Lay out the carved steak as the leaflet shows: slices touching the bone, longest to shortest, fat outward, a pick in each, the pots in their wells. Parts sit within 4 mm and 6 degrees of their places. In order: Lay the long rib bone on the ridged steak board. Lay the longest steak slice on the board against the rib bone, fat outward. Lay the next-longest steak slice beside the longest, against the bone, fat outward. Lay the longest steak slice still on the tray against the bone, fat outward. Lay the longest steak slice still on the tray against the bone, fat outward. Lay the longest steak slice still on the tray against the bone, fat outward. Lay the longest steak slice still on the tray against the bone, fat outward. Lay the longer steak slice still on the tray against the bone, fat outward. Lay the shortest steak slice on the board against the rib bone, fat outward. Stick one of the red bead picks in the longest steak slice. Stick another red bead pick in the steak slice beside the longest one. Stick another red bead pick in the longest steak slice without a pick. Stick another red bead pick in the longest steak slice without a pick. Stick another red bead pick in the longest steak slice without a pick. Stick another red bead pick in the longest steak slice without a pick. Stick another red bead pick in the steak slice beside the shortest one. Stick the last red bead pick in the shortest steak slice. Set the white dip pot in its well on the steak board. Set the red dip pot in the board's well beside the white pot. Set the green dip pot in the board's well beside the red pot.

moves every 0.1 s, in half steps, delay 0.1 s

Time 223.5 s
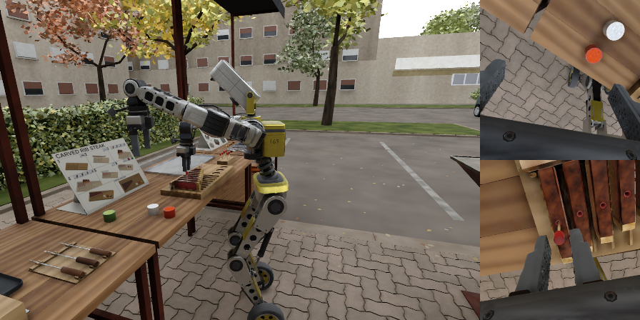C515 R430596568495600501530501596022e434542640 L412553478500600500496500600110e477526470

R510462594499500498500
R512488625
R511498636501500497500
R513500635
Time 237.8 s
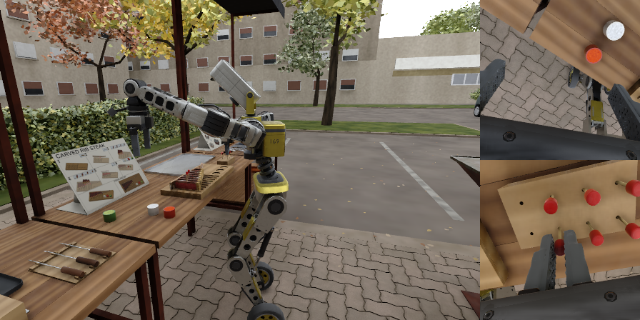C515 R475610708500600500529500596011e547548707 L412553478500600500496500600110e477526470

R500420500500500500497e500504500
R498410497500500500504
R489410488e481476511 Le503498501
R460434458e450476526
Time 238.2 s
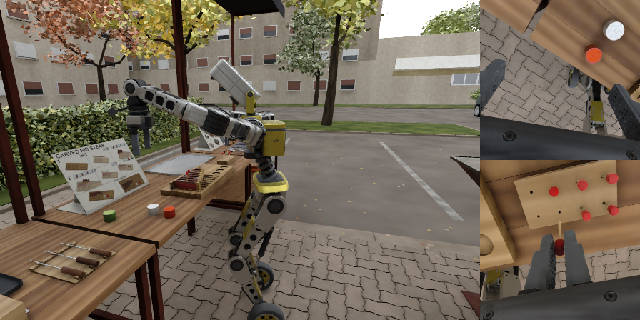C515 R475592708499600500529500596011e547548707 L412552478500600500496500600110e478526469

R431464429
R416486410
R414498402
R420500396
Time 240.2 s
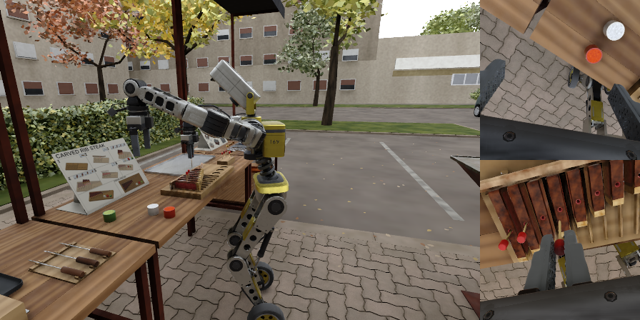C515 R433587588501600501529499596011e436543661 L412552478500600500496500600110e477527470

R496536481
R498522497
hold
hold
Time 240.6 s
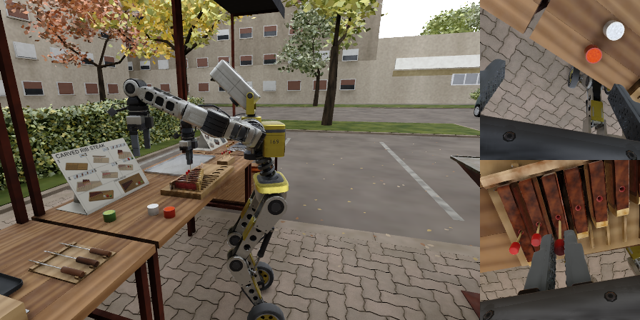C515 R432593583500600500529500596011e435547655 L412552478500600500496500600110e477527470

hold
R502510499500500504500
R502518496501500506500
R502520496500500504500
R500518500
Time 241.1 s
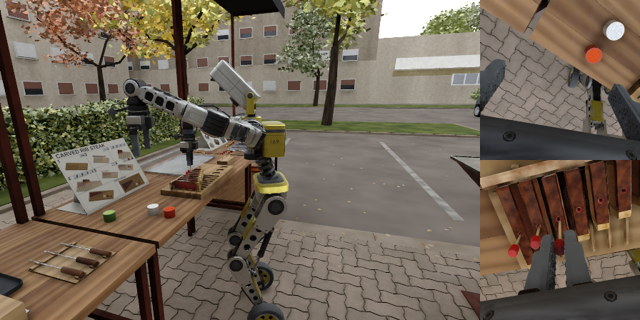C515 R432595583498600500529500596011e435547654 L412552478500600500496500600110e477527470

R501522502
R500526500
R500528500
R500526500
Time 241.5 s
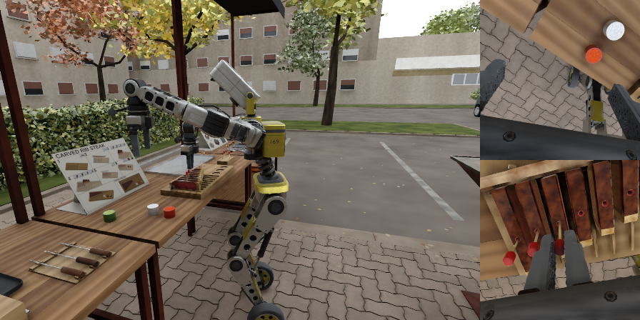C515 R432600583497600500529501596011e435550655 L412552478500600500496500600110e477527470

R500516500
hold
R500500500
hold
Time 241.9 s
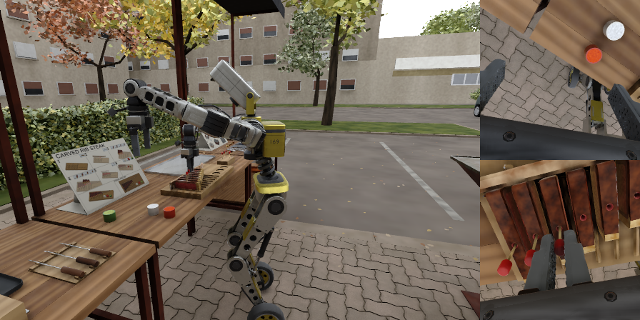C515 R432604583497600500529501596011e435552655 L412552478500600500496500600110e477527470

R500500500500500500511
hold
hold
hold
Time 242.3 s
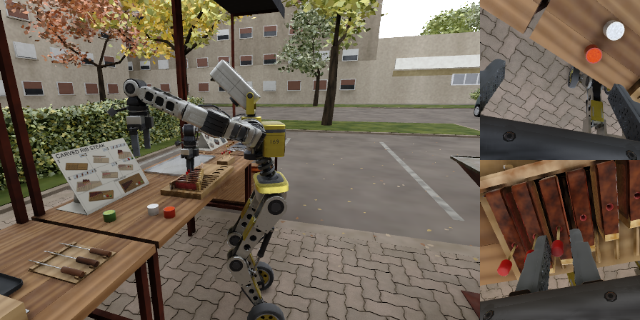C515 R432604583497600500529501596022e435552655 L412553478500600500496500600110e477527470

R500498500
R500482500
R499462503
R502438511
R503426526
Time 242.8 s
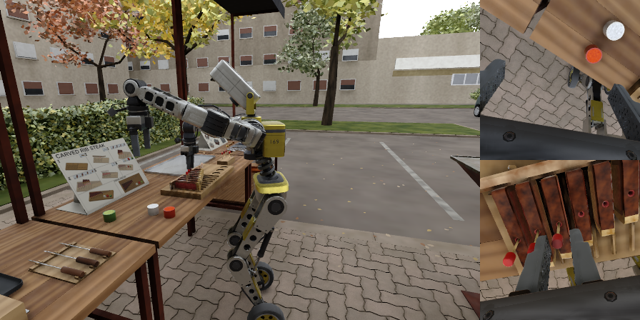C515 R432598583497600500529501596022e435550655 L412553478500600500496500600110e477527470

R507444565
R510474605
R513494626501500497500
R515500630
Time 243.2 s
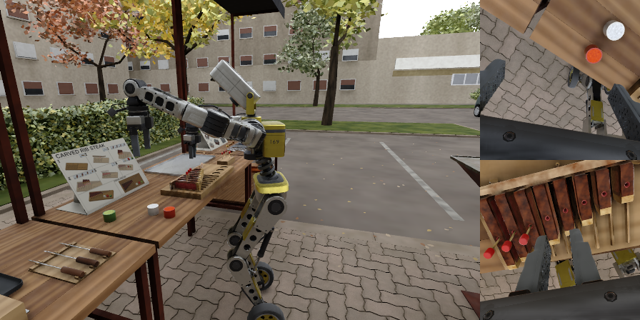C515 R434588600497600500529501596022e438544667 L412553478500600500496500600110e477527470

R515500630
R515502630
R516502632
R516502632501500497500
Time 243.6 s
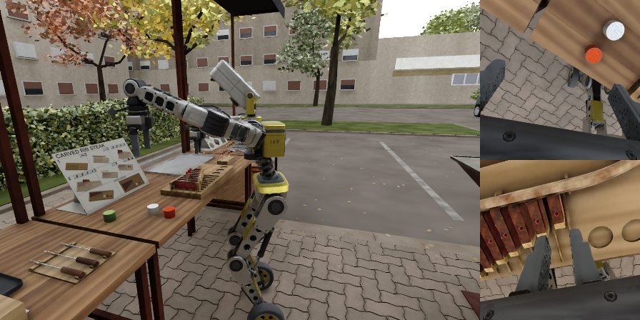C515 R437588627497600500529501596022e454547693 L412553478500600500496500600110e477527470

R517500631e624496583
R521502629
R525500628
R530502628
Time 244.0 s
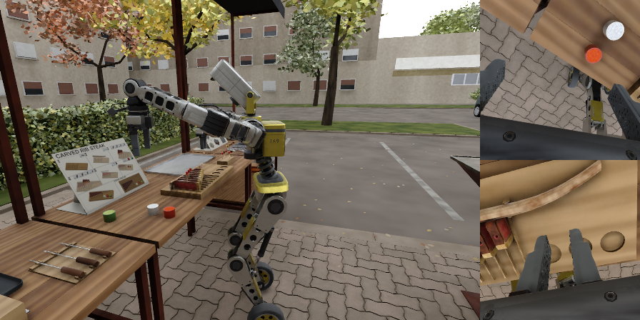C515 R441588656498600500529501596022e481547712 L412552478500600500496500600110e477526470

R535500625501500497500
R543500623
R550500619
R557500615e611500489
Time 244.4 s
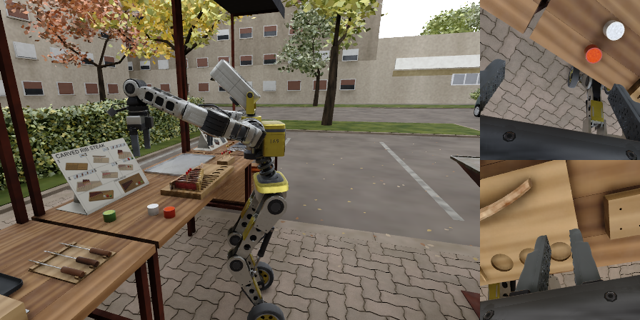C515 R450588683499600499529501596022e509546717 L412553478500600500496500600110e477526470

R561506610502500499500e600506482
R559516602
R549538581
R535556556
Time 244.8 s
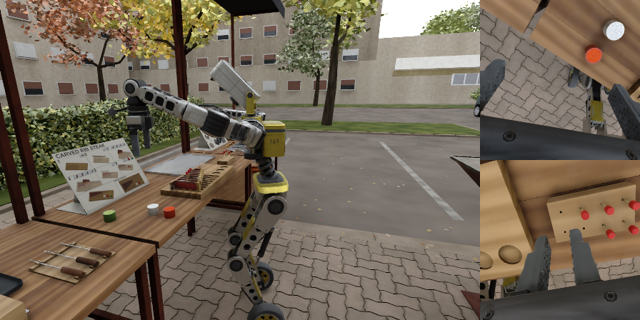C515 R462591705499600500530501596022e532546713 L412552478500600500496500600110e477526470

R520554530
R507540512
R502522503
hold
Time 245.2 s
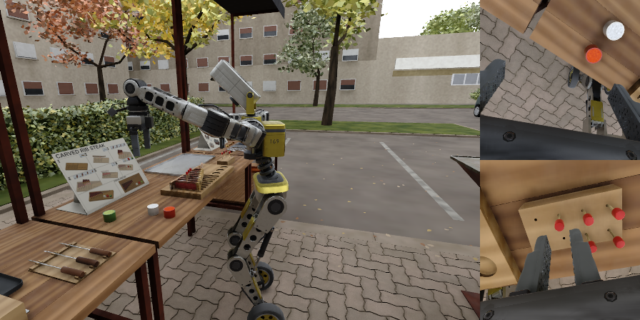C515 R466601711500600500529500596022e539545711 L412552478500600500496500600110e477526470

hold
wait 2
R497514499
R496530500
R496540500499500498500e491508505
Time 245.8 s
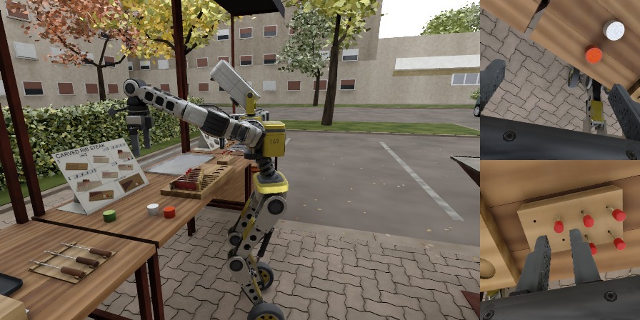C515 R466602711500600500529500596022e538545711 L412552478500600500496500600110e477526470

R498542501
R500536500
R502526499
R500512500
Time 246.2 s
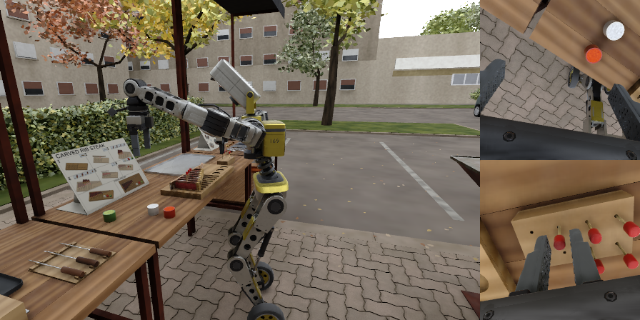C515 R466611711500600500529500596022e537546712 L412552478500600500496500600110e478526470

hold
R500500500
hold
R500500500500500500494
hold
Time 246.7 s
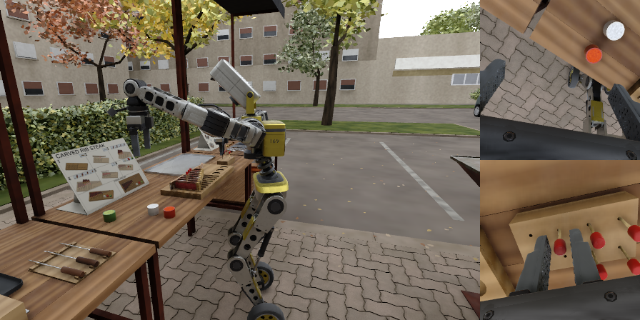C515 R466613711500600500529500596022e537546712 L412553478500600500496500600110e478526470

hold
R500500500500500500494
hold
R500500500500500500497
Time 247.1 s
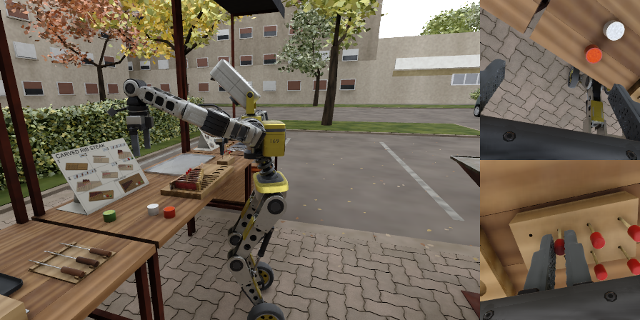C515 R466613711500600500529500596011e537546712 L412552478500600500496500600110e478526470

hold
R500500500500500500497
R500498500500500500497
R500482500500500500497
R500462500500500500497
R500436500500500500497
R499416498500500500504e502506499
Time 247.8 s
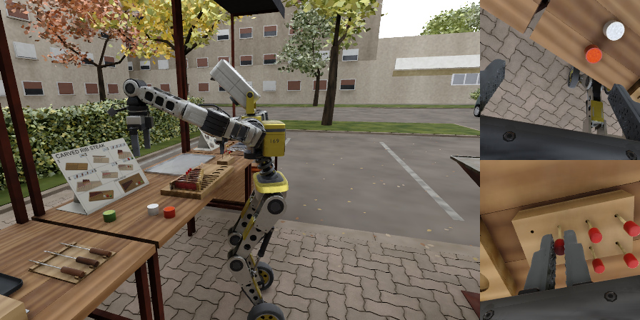C515 R466608711500600500529500596011e537546711 L412552478500600500496500600110e478526470

R497406495
R490410483
R469436446
R450466409
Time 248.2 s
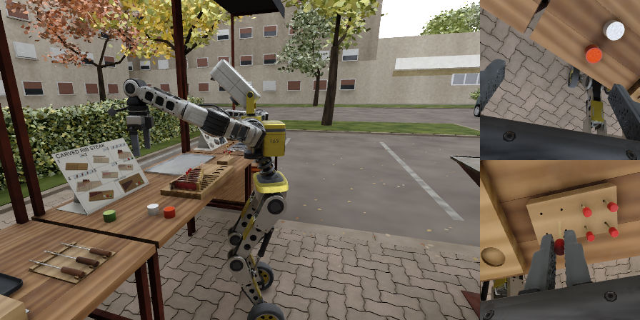C515 R465589710500600500529500596011e536546712 L412552478500600500496500600110e478526470

R440488387
R439498381500500500500
R444500378
R447502376
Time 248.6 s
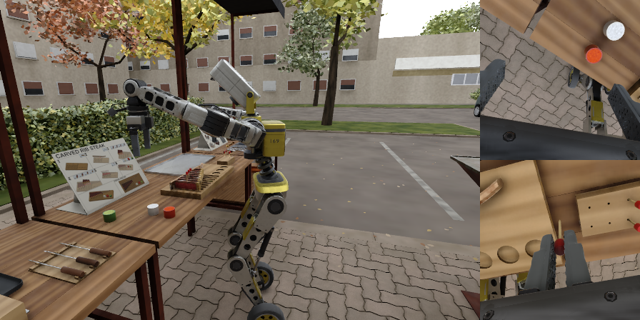C515 R453585688500600500529499596011e517545717 L412552478500600500496500600110e478526470

R452502376
R455500374
R461500372e362502457 Le498500501
R466500372e369494441
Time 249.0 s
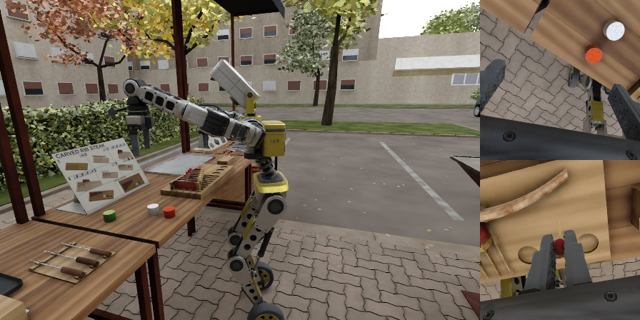C515 R442585661500600500529499596011e487547714 L412552478500600500496500600110e478526470

R471498369
R475500369
R480502369
R485500366
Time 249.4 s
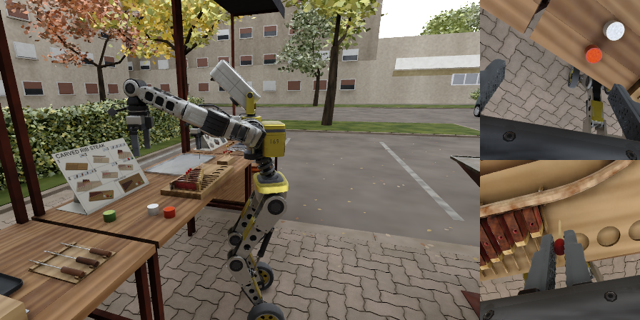C515 R436585633500600501529499596011e459546698 L412552478500600500496500600110e477526470

R490500365
R493502371
R495516387
R498530411
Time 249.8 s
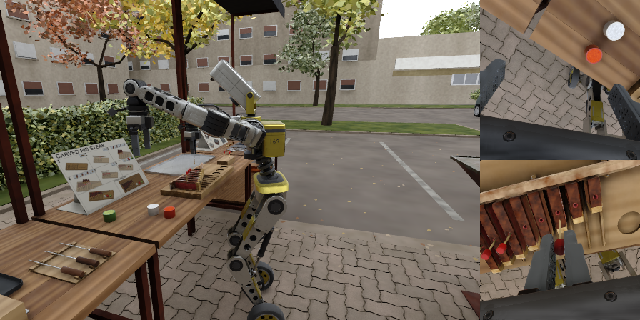C515 R433585604501600501529499596011e441545674 L412552478500600500496500600110e477526470

R498538448
R498536480
R500522496
R500508500
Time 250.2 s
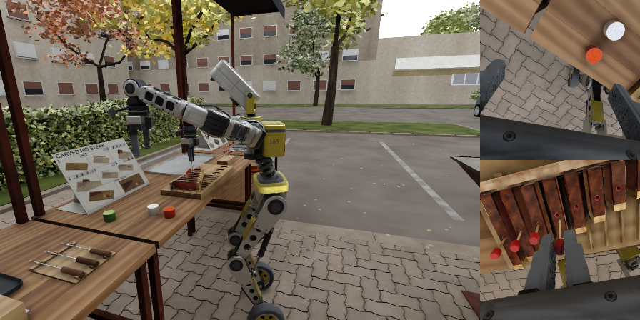C515 R433592591500600500530500596011e437548662 L412553478500600500496500600110e477526470

hold
hold
R500508500500500504500
R501518497501500509500
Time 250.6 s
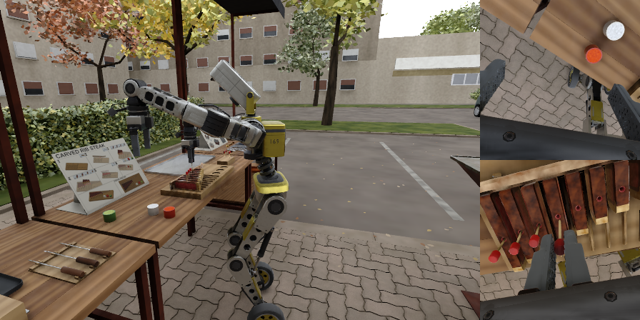C515 R433593591500600500529500596011e437549662 L412552478500600500496500600110e477526470

R501520497
R500518500
R500522500
R500526500
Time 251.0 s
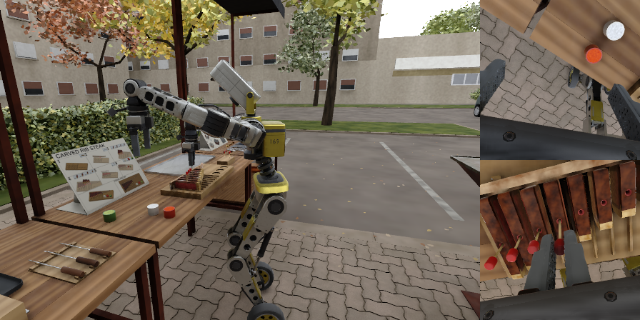C515 R433598591496600500529501596011e437550662 L412553478500600500496500600110e477526470

R500528500
R500526500
R500516500
hold
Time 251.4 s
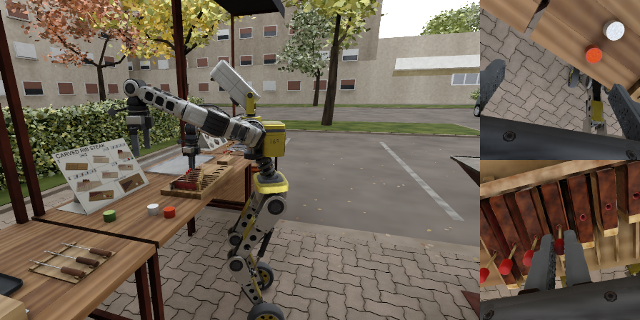C515 R433603591496600500529501596011e437553663 L412552478500600500496500600110e477526470

hold
R500500500500500500511
hold
hold
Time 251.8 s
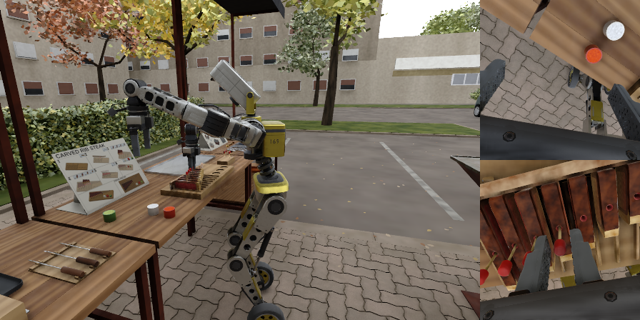C515 R433604591496600500529501596022e437554663 L412553478500600500496500600110e477526470

hold
R500496500
R500482500
R499462503
R500438512
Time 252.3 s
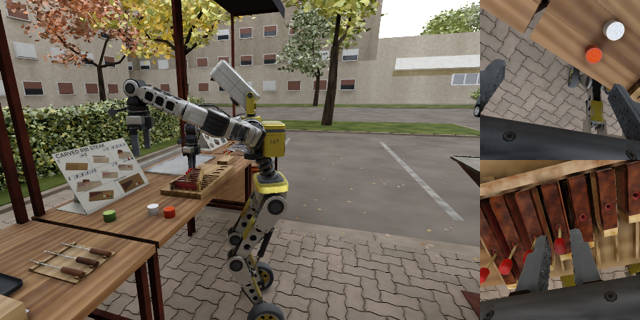C515 R433602591496600500529501596022e437553663 L412553478500600500496500600110e477526470

R504426528e507456521
R509444568e522464563
R513474608e543490602
R515494630501500497500
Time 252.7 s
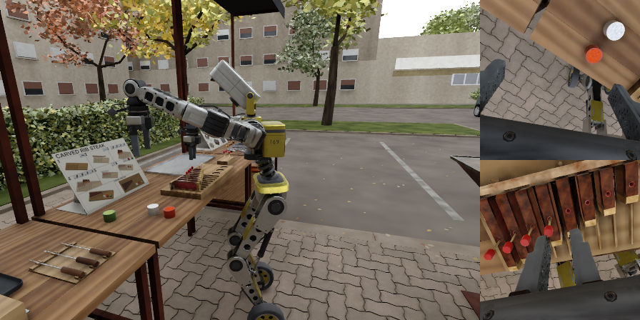C515 R434589598496600500529501596022e439545669 L412553478500600500496500600110e477527470

R517502633
R518500632
R518500632
R517502633501500497500
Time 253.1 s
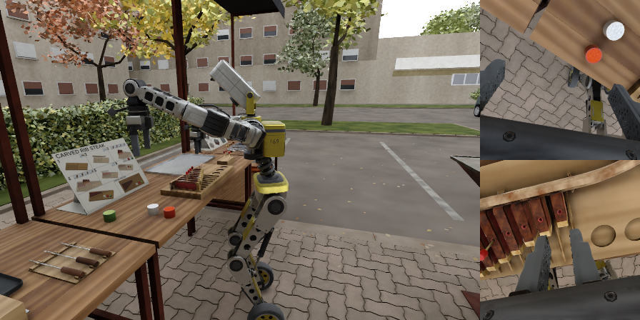C515 R437588626497600500529501596022e456547695 L412553478500600500496500600110e477526470

R517502633
R523500632
R529500631
R534500628502500499500
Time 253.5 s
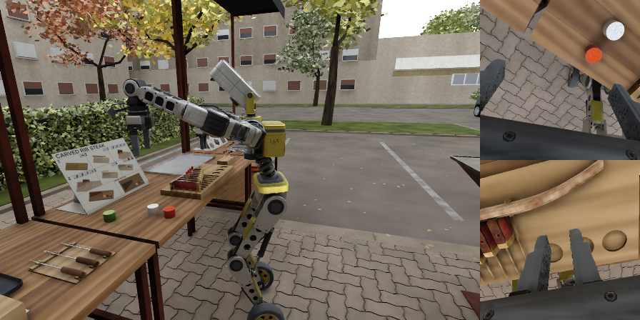C515 R442588655498600500529501596022e483548713 L412553478500600500496500600110e477526470

R539500625501500497500
R547500623
R557500619e625496493
R571500612502500499500e621504481
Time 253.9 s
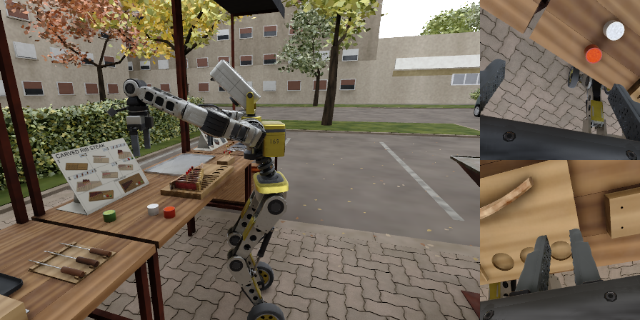C515 R450588682499600499529501596022e513546717 L412553478500600500496500600110e477526470

R579502605
R585508599501500497500
R582516591
R566536571e566502467
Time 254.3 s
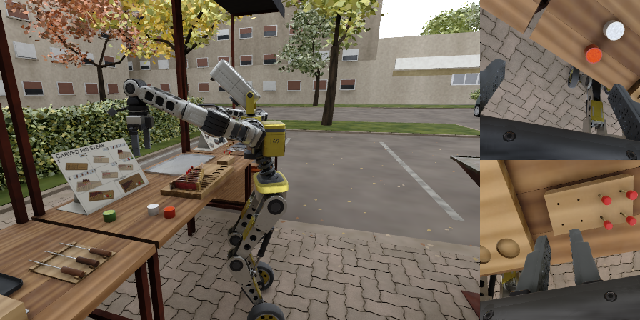C515 R467589705499600499530501596022e538546711 L412552478500600500496500600110e477526470

R548556548e545508474
R527556526e526508485
R510542510
R501522502
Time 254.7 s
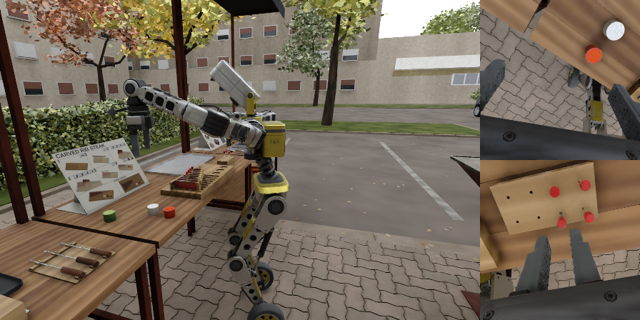C515 R478599716500600499529501596022e549547705 L412552478500600500496500600110e477526470

R500506500
hold
hold
R498514501
R496530500
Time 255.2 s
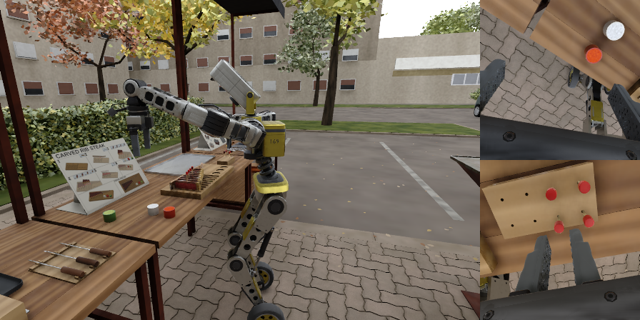C515 R478601717500600500530500596022e550547705 L412553478500600500496500600110e477526470

R497540499
R500542500
R500536500
R500526500
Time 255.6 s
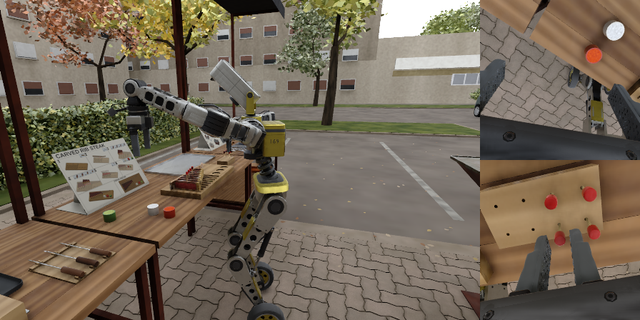C515 R478609717500600500530500596022e549547705 L412553478500600500496500600110e477526470

R500512500e498508501
hold
R500500500
hold
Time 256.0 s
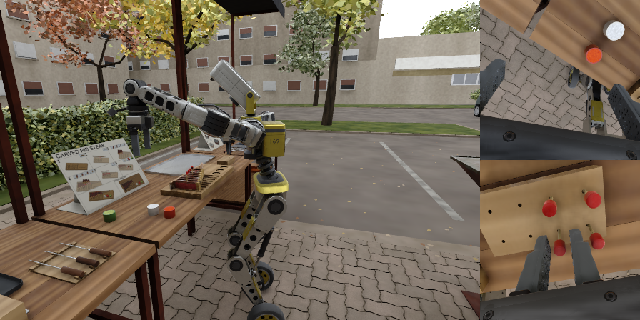C515 R478612717500600500529500596022e548548706 L412553478500600500496500600110e477526470

R500500500500500500494
hold
R500500500500500500494
hold
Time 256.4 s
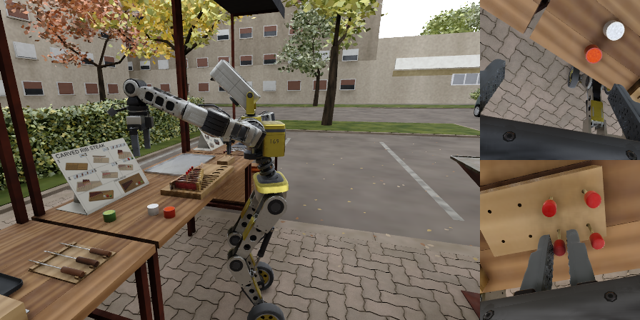C515 R478613717500600500530500596016e548548706 L412552478500600500496500600110e477526470

R500500500500500500496
hold
R500498500
R500482500
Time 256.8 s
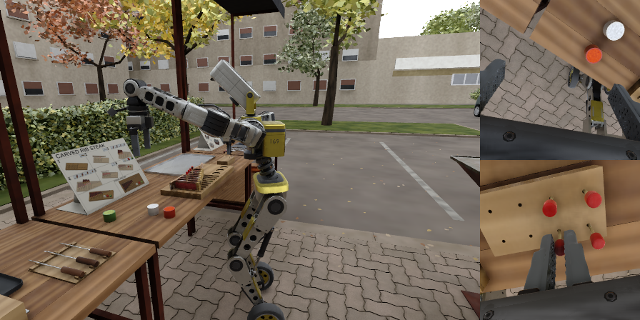C515 R478612717500600500529500596011e548548706 L412552478500600500496500600110e477526470

R500460500
R501434502
R500416500e497498499
R494406494e490500506 Le500498500
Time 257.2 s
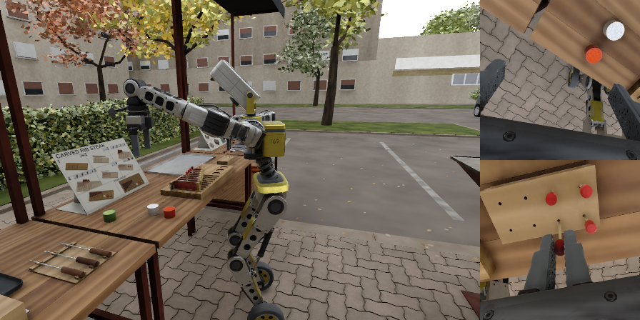C515 R478602717500600500530500596011e549546705 L412553478500600500496500600110e477526470

R485408481e479480512 Le500498500
R457436449e456470523
R429470416
R416492398
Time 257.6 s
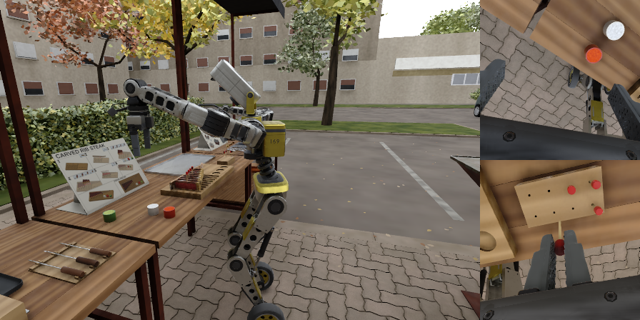C515 R472586709500600500530500595011e545543708 L412553478500600500496500600110e477526470

R415498392
R422500388
R427500385
R434500381
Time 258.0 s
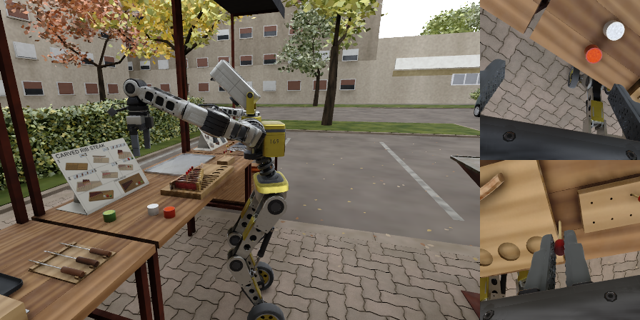C515 R454585686500600500529500596011e521543716 L412552478500600500496500600110e477526470

R439502378
R446502374e348520476
R451500371e352512458
R460498371e360508442
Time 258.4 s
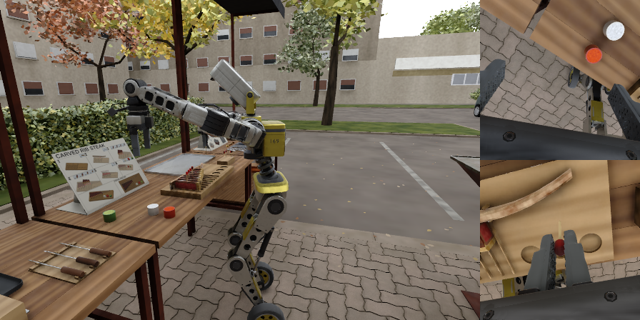C515 R441585659500600500529500596011e489548715 L412552478500600500496500600110e478526470

R468500368e368506426
R476500366e380494415
R482500365e393476407 Le500502500
R489500364e408468400
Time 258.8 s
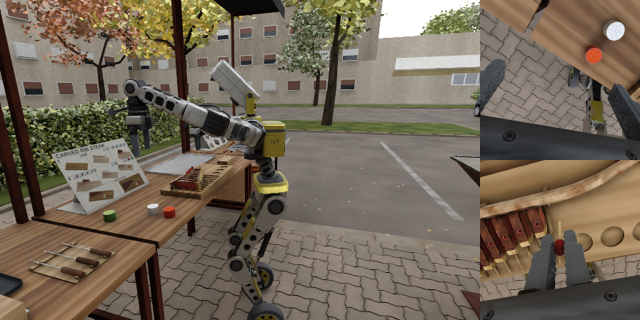C515 R435585631500600500529499596011e460549699 L412552478500600500496500600110e478526470

R493502368e420476393
R496516385
R497530407
R500538444
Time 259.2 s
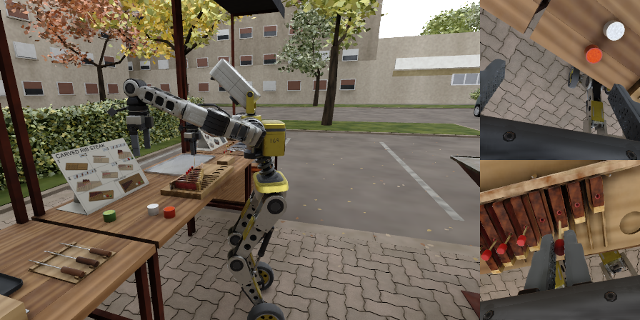C515 R434587604500600501529499596011e442544677 L412553478500600500496500600110e478526470

R500536477
R500524496
hold
hold
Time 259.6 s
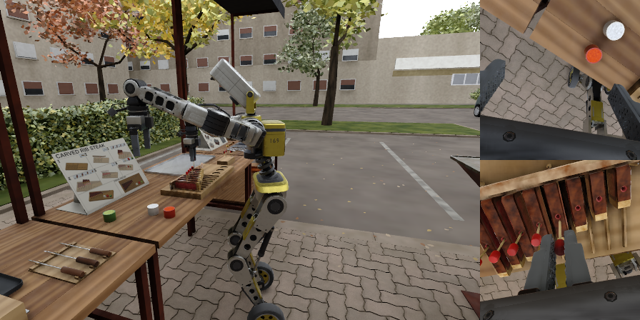C515 R434593599500600500530500596011e439548670 L412552478500600500496500600110e478526470

hold
R500508500502500503500
R501518497502500508500
R502520496501500506500
R500518500
